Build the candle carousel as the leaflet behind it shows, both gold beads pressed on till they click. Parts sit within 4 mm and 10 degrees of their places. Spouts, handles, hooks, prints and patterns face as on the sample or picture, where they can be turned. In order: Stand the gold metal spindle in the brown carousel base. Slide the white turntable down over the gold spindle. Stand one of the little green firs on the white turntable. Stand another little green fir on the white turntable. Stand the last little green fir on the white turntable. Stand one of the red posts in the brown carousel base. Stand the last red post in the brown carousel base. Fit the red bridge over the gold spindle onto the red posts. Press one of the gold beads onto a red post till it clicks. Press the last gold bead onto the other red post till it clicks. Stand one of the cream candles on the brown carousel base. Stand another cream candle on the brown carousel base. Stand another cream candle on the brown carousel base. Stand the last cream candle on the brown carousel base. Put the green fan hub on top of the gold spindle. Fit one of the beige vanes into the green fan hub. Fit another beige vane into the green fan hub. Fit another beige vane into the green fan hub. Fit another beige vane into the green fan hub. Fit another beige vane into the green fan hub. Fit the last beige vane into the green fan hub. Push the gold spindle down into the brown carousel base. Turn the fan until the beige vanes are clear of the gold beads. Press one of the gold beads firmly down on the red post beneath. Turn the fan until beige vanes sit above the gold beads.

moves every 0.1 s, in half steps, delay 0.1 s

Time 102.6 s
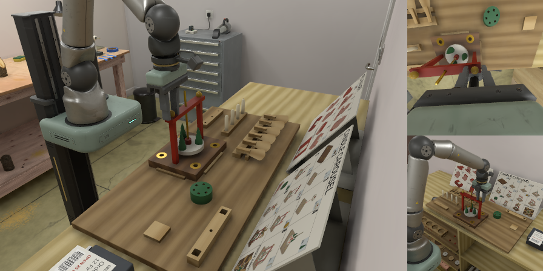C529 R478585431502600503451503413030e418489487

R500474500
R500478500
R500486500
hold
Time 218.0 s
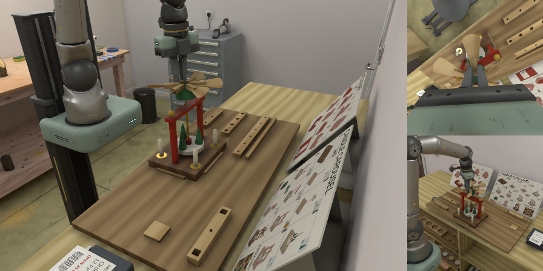C529 R483571453503600498585498553010e405485495

R499516504497500497500
R499516502499500497500
hold
hold
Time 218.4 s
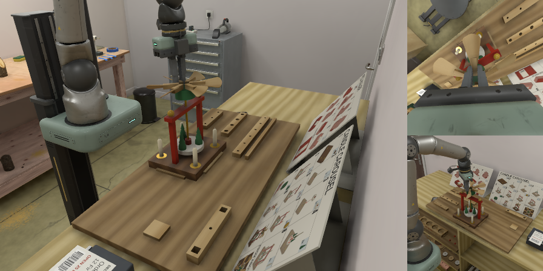C529 R482571454506600495584497554010e404484498

R503504499510504506500
R504494500517506511500
R503494497512504507500
R500498500502502501500
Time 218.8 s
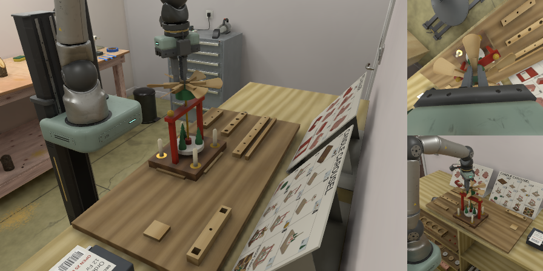C529 R483571454502600503586497551010e406485494

R501500498
R502500494500500500510
R500500494500500500504
hold
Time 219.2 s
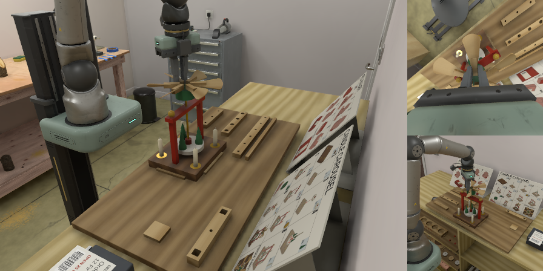C529 R483570453502600503586497551013e406485493

R500500500500500500497
hold
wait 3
R500478500
R498452499
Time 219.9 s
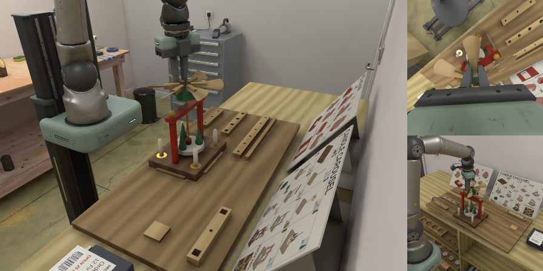C529 R483571453502600503586497551014e406485493

R498426499
R499414497500500500540
R499424497500500500540
R498446499500500500540
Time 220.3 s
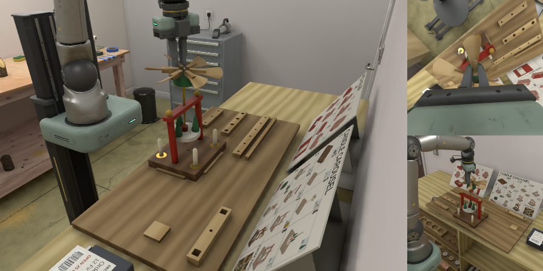C529 R483556453502600503586497551015e404485496

R500476500500500500514
R500494500
hold
hold
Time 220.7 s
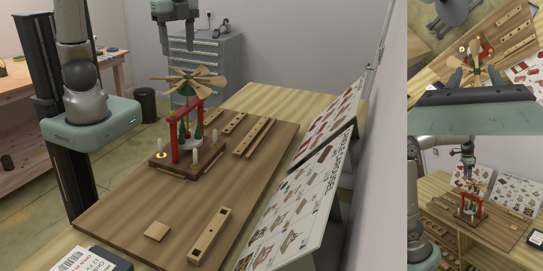C529 R483549453502600502586497551060e404485497

hold
hold
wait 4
R496500500503508503460
R491500501509516506460
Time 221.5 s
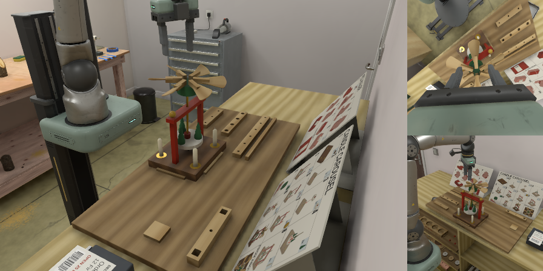C529 R483549453502600502586497551060e404485497

R485500500514524508460
R481500499518530509500
R480498501518532509500
R482498501518532509500
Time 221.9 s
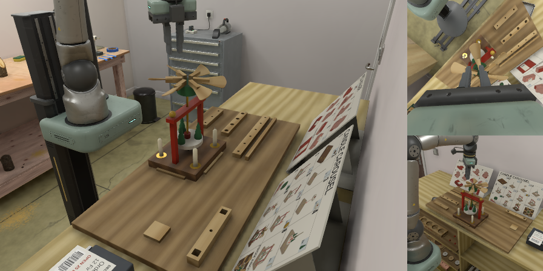C529 R480549453498599512594498535018e405485494

R482498501519532507500
R482498501521532506500
R482498501522532505500
R485498500521532502500
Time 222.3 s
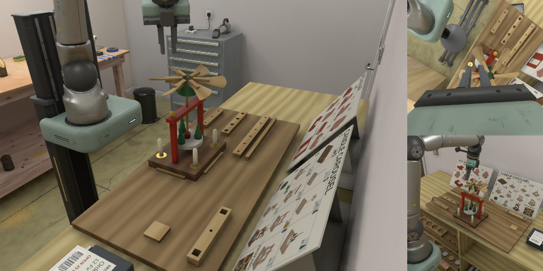C529 R476549453497596527599500511018e405485492

R485498500519532501500
R484498502519530501500
R485498500522532500500
R487496501520532497500
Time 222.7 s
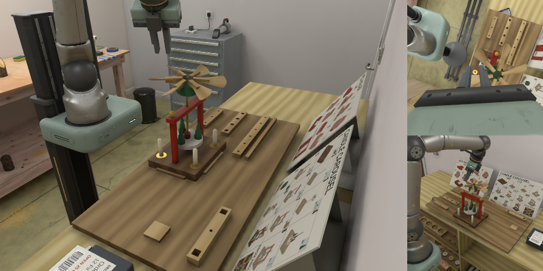C529 R472548453504591541599502487018e404485491

R487496501519532497500
R487496499519532495500
R488498497520532493500
R488496497520532493500
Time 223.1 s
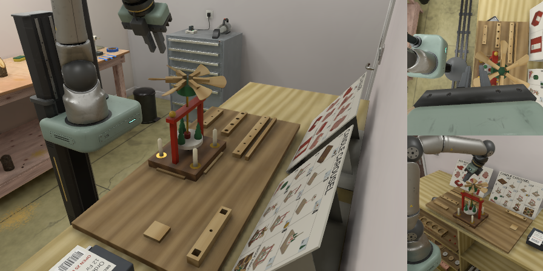C529 R470548453516585551594503466018e402485492

R487496499518532492500
R488496497518532492500
R489496496517532490500
R489496496517532490500
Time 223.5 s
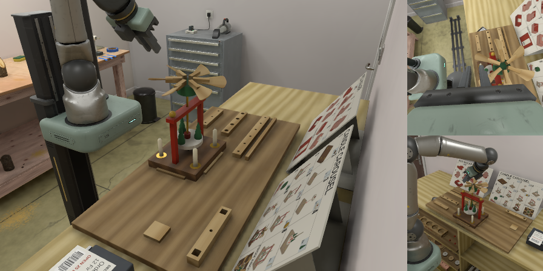C529 R467547453536574557581505442018e399484495

R489496496515532489500
R490496494514532486500
R490496494514532486500
R490494494514532486500
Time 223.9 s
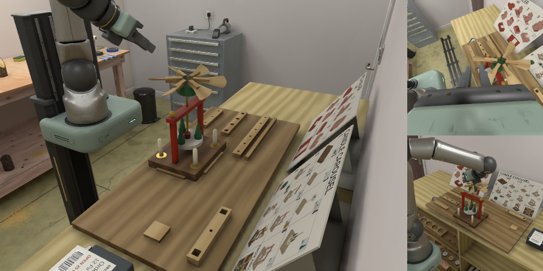C529 R464546452556563553565506424018e396484500

R490494494512532486500
R488496493511532483500
R489496491511532483500
R487496488509532484500e498502536
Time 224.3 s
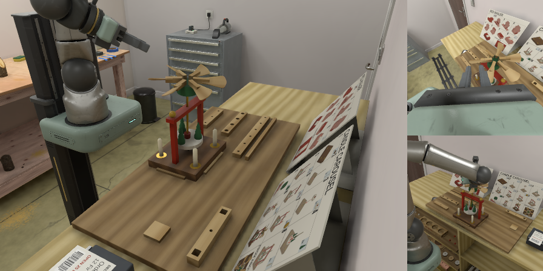C529 R462545450575550543545508411018e393484506

R487494490509532484500
R487494490507532481500
R487496490506532481500
R487496490505532483500
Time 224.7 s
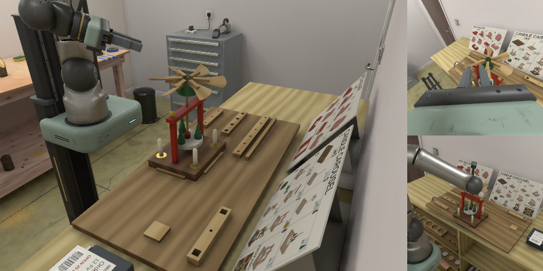C529 R459544448589537525523509403018e393484514

R490496492503526486500
R492496493502518490500
hold
R498500499501502498500
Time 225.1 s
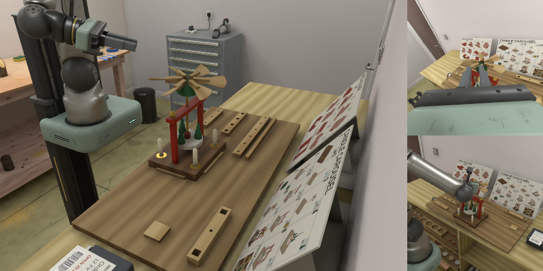C529 R457543446596526508505511401018e392485521

hold
hold
hold
R500506500
R500516500e502516501
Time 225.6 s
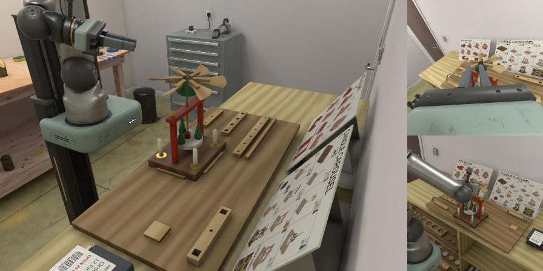C529 R456543446596526507504511401018e392485521

R500526500e503530503
R501536503e501540503
R500544500e500540500
R500552500e500542494
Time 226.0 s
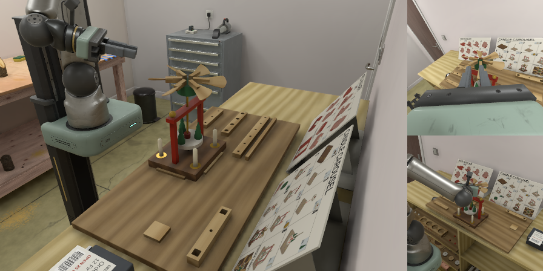C529 R457548446596526507504511401018e392490521

R500550500e500540496
R500544500e499540497
R500538500e499540502
R500538500e501540503
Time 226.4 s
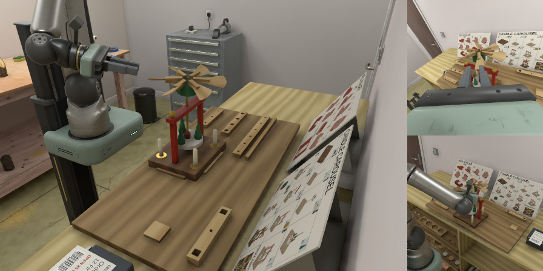C529 R457559446596525507504511401018e392499520

R500540500e500540500
R500538500e499540502
R500540500e499540502
R500542500e500540500
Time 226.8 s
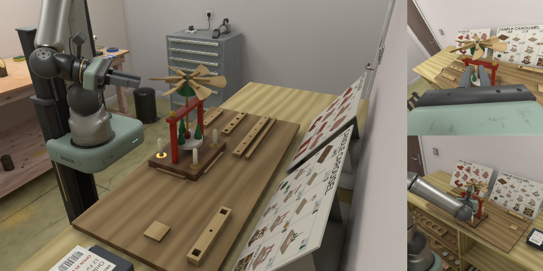C529 R457567446596526507504511401018e392508520

R500540500e500540500
R500538500e499540502
R500538500e501540503
R500540500e500540500
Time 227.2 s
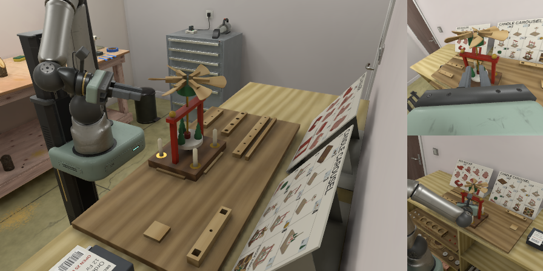C529 R457577446596526507504511401018e392517520

R500538500e499540502
R500538500e499540502
R500540500e500540500
R500540500e500540500
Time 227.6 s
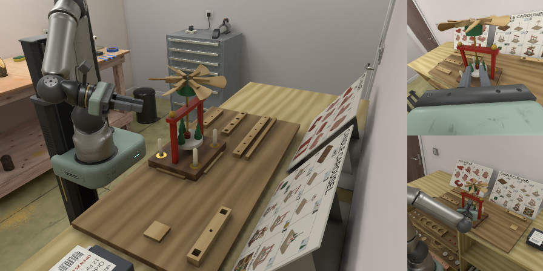C529 R457585446596526507504511401018e392526520

R500532500e500542504
R500520500e501536509
R500510500e500518504
hold
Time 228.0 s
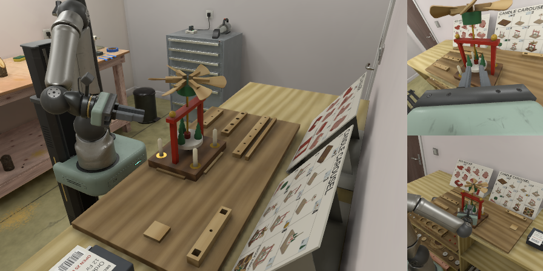C529 R457592446596526507504511401018e392535521

hold
hold
hold
R515502500
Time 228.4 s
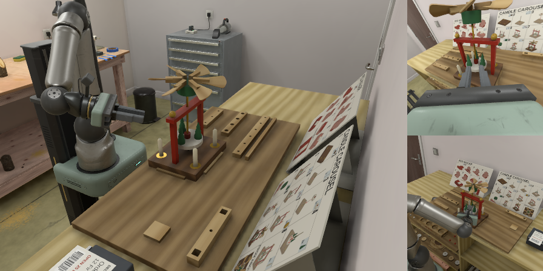C529 R457593446596526507504511401018e392535521

R533502503
R552504504
R566504503
R572504503
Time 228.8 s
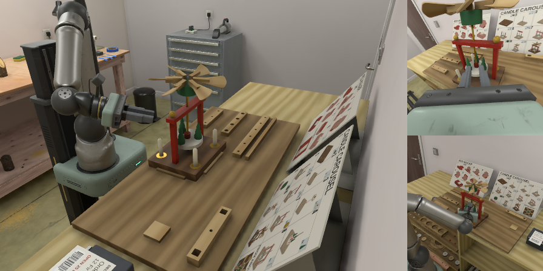C529 R465593446596526507505511401018e392535520

R569504504
R555504503
R538502502
R519500501
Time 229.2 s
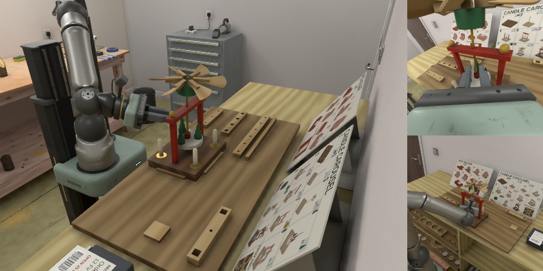C529 R479594447596526507505511401018e393534516

hold
hold
hold
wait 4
R517502500
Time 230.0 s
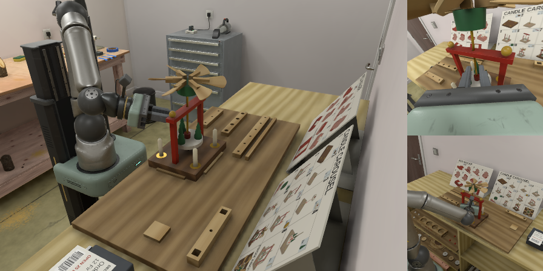C529 R480594447596526507504511401018e393534515

R536504502
R542506502
R535504503497498501500
R522502500
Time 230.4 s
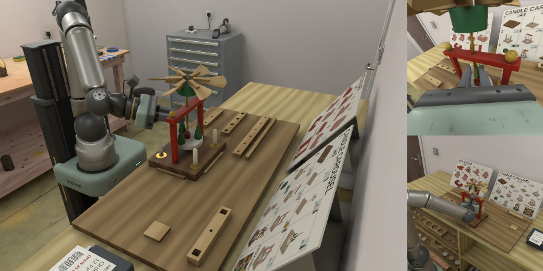C529 R486595447596526507505511401018e394534512

R506500500500500500500
hold
R500500500500500500482
hold
